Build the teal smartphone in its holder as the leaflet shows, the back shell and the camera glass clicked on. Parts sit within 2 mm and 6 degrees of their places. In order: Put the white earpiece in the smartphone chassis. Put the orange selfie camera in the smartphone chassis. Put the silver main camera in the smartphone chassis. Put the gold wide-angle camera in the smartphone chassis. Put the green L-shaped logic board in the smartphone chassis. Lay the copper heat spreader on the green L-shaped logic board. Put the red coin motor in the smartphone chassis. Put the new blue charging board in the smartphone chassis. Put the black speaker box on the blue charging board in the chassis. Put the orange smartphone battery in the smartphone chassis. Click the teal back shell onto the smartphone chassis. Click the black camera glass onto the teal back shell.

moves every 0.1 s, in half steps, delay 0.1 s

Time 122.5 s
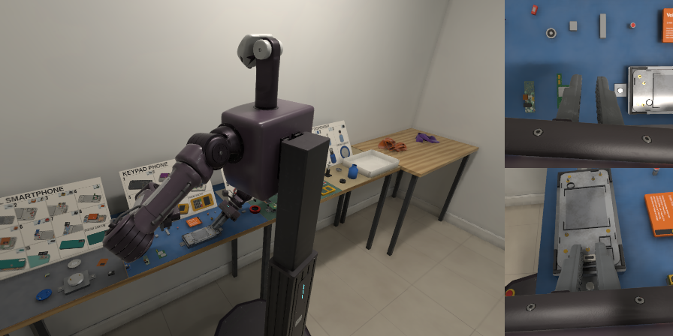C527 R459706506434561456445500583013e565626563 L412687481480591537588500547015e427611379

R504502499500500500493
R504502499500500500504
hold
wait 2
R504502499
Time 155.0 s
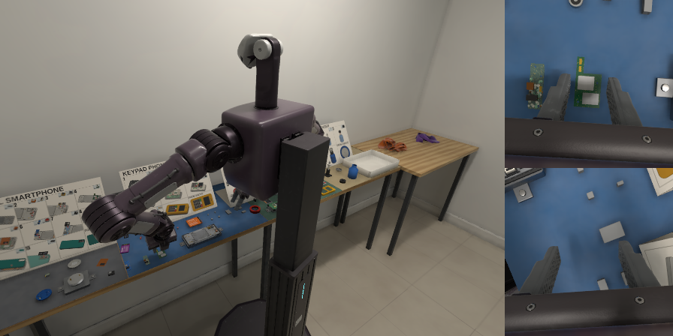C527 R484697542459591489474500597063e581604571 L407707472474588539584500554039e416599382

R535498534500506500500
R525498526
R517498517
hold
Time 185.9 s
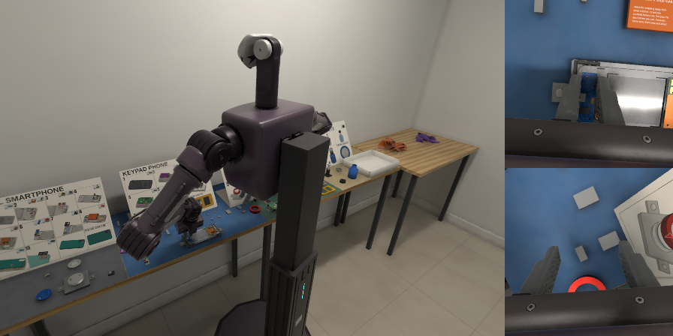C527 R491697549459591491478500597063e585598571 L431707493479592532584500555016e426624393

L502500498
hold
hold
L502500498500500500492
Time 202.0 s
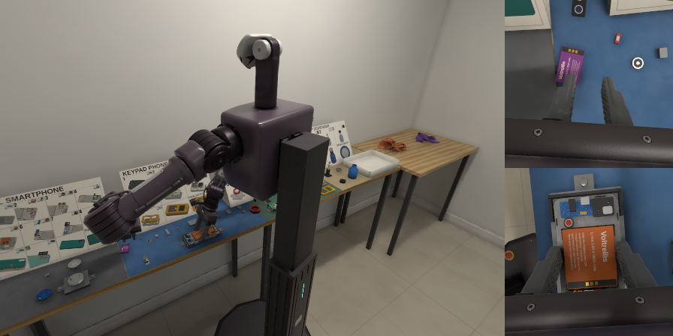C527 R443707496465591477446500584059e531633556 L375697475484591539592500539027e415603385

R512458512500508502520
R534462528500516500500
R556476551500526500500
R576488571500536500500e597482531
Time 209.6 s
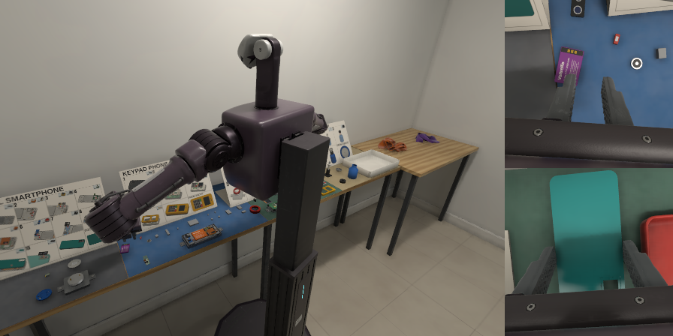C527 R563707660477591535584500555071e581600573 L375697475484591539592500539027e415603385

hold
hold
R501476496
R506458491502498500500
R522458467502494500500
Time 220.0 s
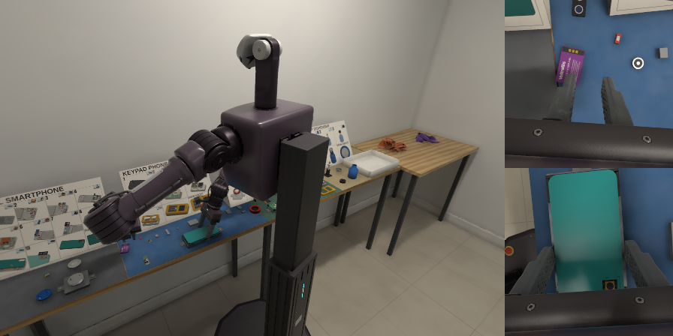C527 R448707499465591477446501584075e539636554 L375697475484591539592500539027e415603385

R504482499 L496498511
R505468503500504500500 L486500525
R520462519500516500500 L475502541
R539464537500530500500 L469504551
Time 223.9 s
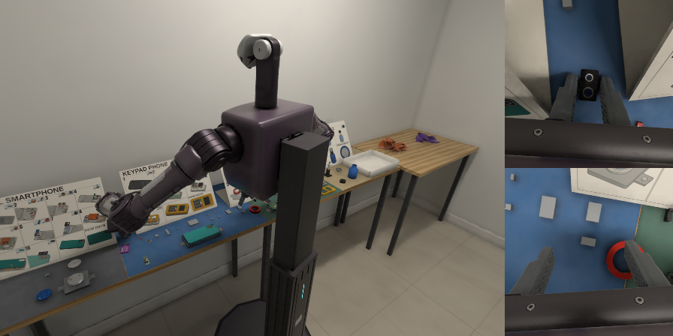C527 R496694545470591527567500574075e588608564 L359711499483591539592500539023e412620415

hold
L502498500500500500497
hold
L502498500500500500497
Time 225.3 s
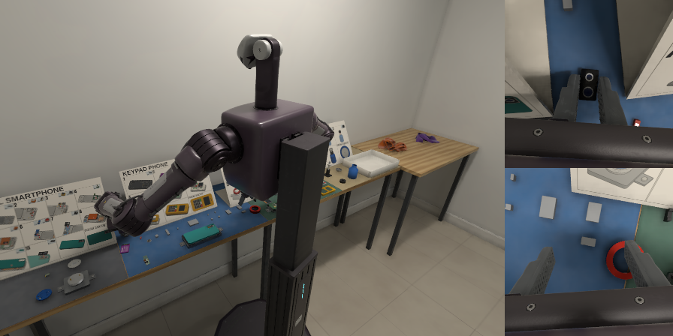C527 R496694545470591527567500574075e588608564 L359707499483591538592500540019e414622412

L538450463500468500500e520496441
L572476450500456500500e533498427
L599494463500446500500e542512441
L615500497500438500500
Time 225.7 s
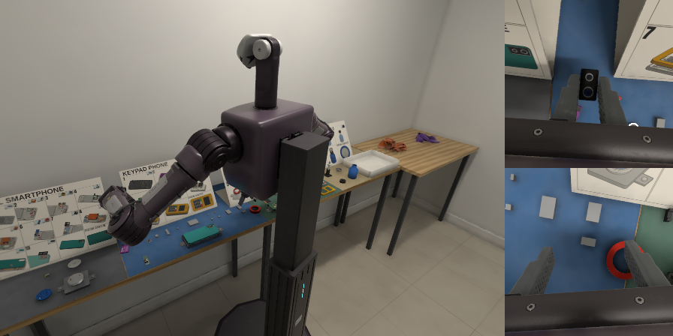C527 R496694545470591527567500574075e588608564 L370699490473591532577501563019e421622398

L620500523500434500500
L618502531500432500500
L615502530500432500500
L617500525500432500500
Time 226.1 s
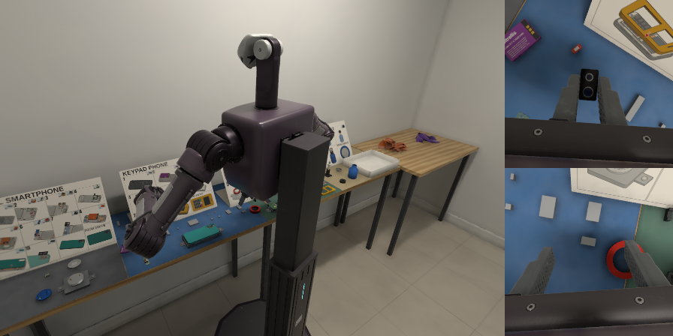C527 R496695545470591527567500574075e588608564 L395699495461591515537500593019e432634403

L616500523500432500500
L620500525498432500500
L618500525498436502500
L615500526500444502500
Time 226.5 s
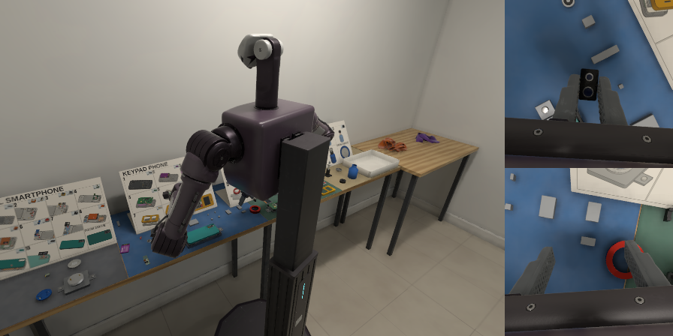C527 R496694545470591527567500574075e588608564 L422699501458591494485500599019e442643417

L604500522500452500500
L591500518500462500500
L576502514500472500500
L561506511500480500500
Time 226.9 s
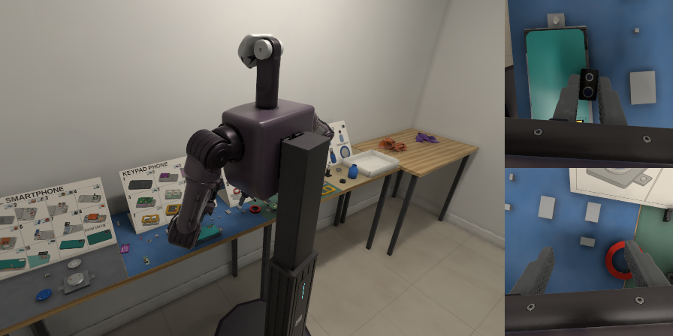C527 R496695545470591527567500574075e588608564 L444700506462590480453500588019e449647429

L540514509500488498500
L519520505500494498500
L506518499
L502508498
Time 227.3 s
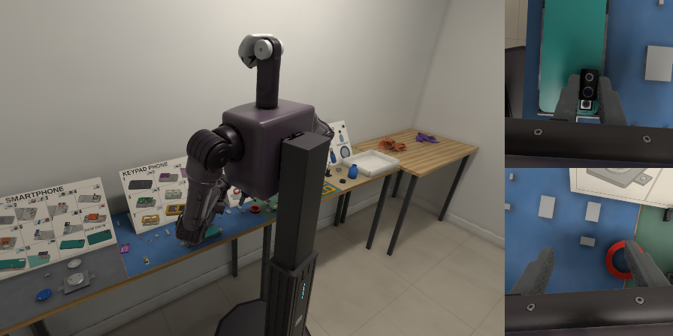C527 R496695545470591527567500574075e588608564 L451703508464590476446501584019e452647432

hold
hold
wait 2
L499500496
hold
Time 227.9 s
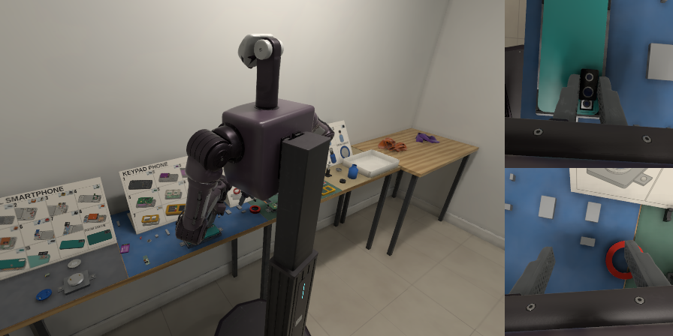C527 R496695545470591527567500574075e588608564 L451704508465591477446500584019e452647432

hold
hold
L506498501
L511498506
L514500508502498502500
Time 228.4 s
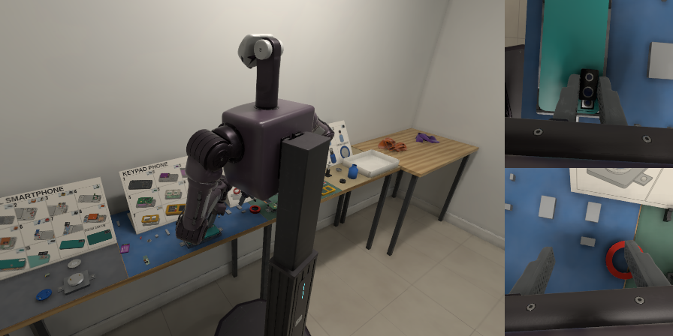C527 R496694545470591527567500574075e588608564 L453704508465591477446500584019e452647433

L513502506
L509502504
L504504501
hold
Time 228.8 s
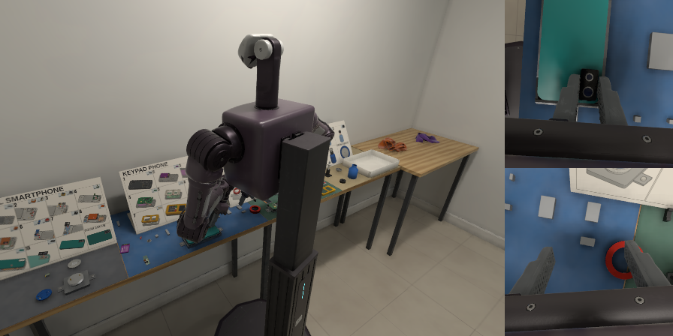C527 R496695545470591527567500574075e588608564 L454704510464590477445499584019e452647435

hold
hold
L501502496500500498500
hold
L500502498
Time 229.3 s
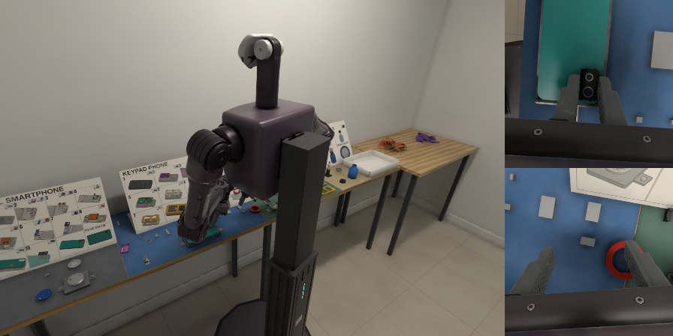C527 R496694545470591527567500574075e588608564 L455705510465591477445500583019e453647435

L500504498
hold
hold
hold
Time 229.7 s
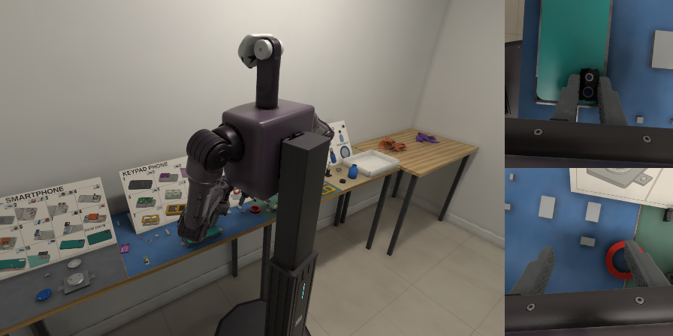C527 R496694545470591527567500574075e588608564 L455705510465591477445500584019e453647435

L502504498
L502506498
L500508498
L499510496
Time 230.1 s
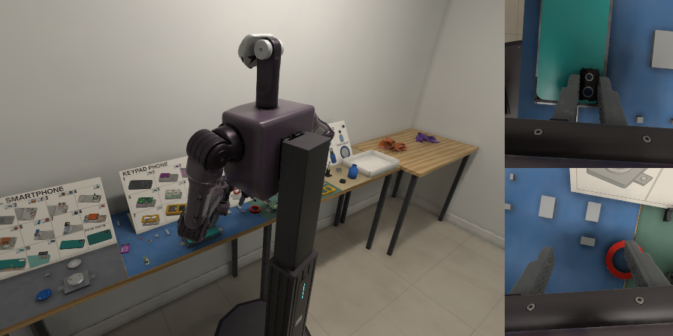C527 R496694545470591527567500574075e588608564 L455706510465591477445500583019e453647435

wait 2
L499506496
L499502496
L499498496
L499496496
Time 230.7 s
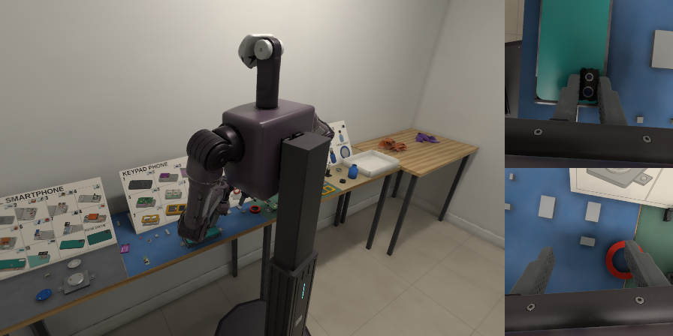C527 R496695545470591527567500574075e588608564 L455705510465591477445500584019e453647435

hold
L502496498
L502496498
hold
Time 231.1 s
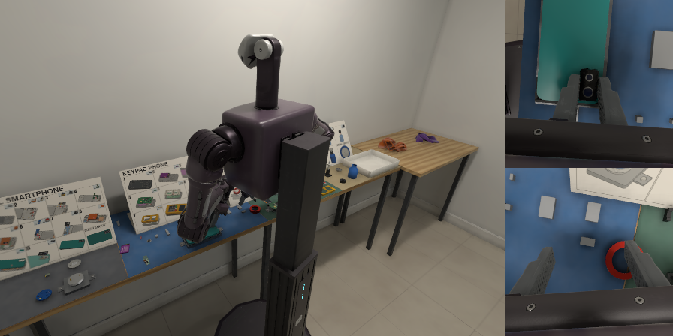C527 R496694545470591527567500574075e588608564 L455705510465591477445500584017e453647435

L500498498500500500497
hold
hold
hold
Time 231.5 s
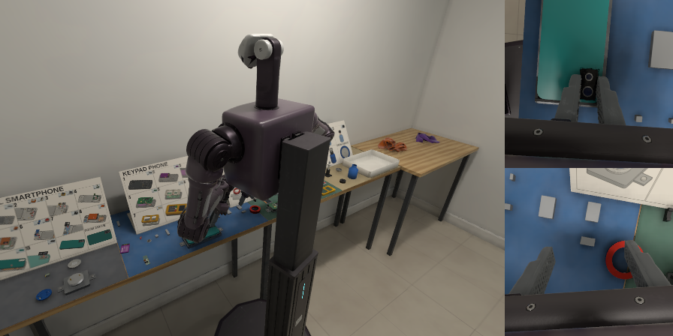C527 R496694545470591527567500574075e588608564 L455705510465591477445500584014e453647435

L501500496500500500497
hold
hold
L500498498
hold
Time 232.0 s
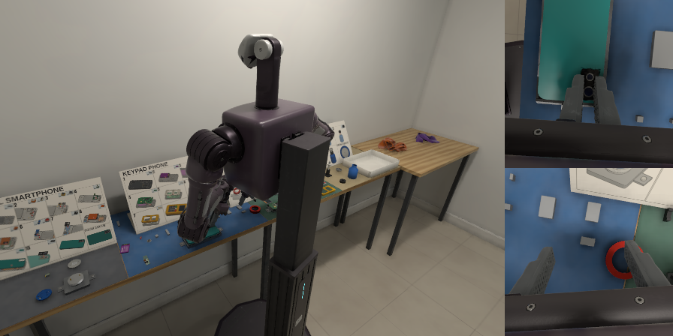C527 R496694545470591527567500574075e588608564 L455705510465591477445500584011e453647435

L500490498
L500476498500500500503
L500456498500506500500e487498498
L500436498500516500500e482496493
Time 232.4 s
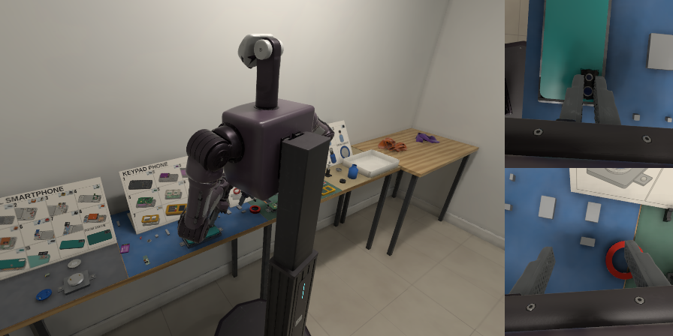C527 R496695545470591527567500574075e588608564 L455699510465591477447500585011e452647434

L485430483500530500523
L459434457500542500500
L442442438500550500500
L436452430500552500500
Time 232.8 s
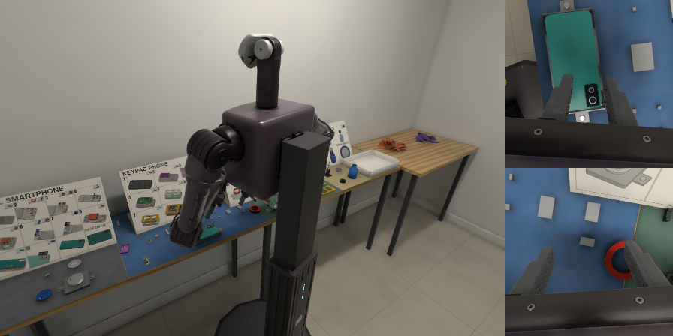C527 R496695545470591527567500574075e588608564 L447685502460591489474500597034e447646421

L441462432500548500500
L446468441500540500500
L454472451500532502500
L464476458500522502500
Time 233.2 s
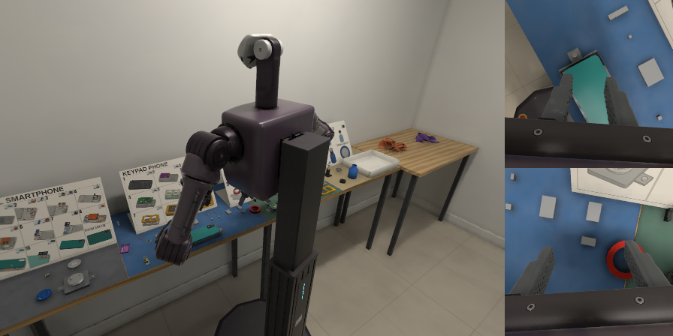C527 R496694545470591527567500574075e588608564 L435677489458591503505500600034e445639400

L471480465500514500500
L479486473
L487492482498502502500
L494496491
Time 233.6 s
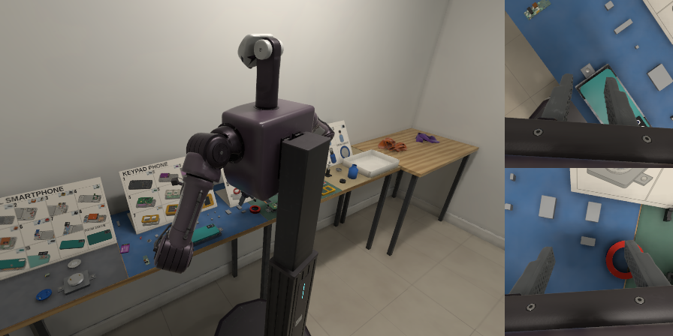C527 R496694545470591527567500574075e588608564 L430674483458591505512500599034e448636392

hold
hold
hold
hold
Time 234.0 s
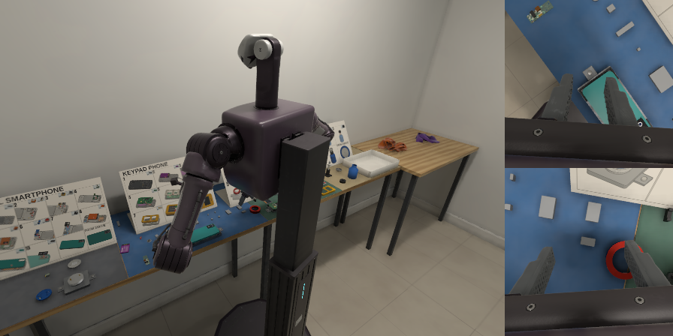C527 R496695545470591527567500574075e588608564 L430674483458591505512500599034e447636392

hold
hold
hold
hold
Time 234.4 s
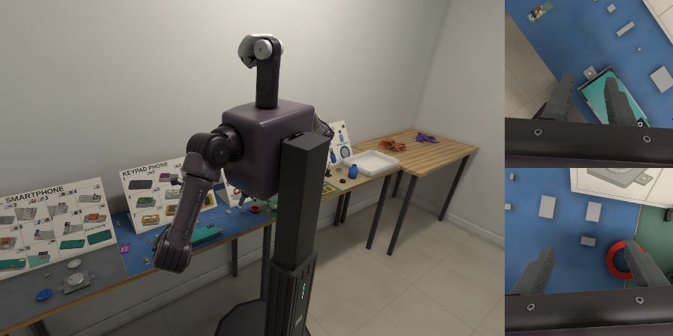C527 R496694545470591527567500574075e588608564 L430674483458591505512500599034e447636392

hold
hold
hold
hold
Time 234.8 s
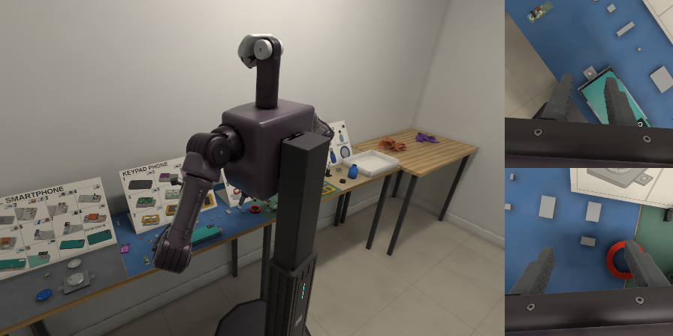C527 R496694545470591527567500574075e588608564 L430674483458591505512500599034e447636392

done
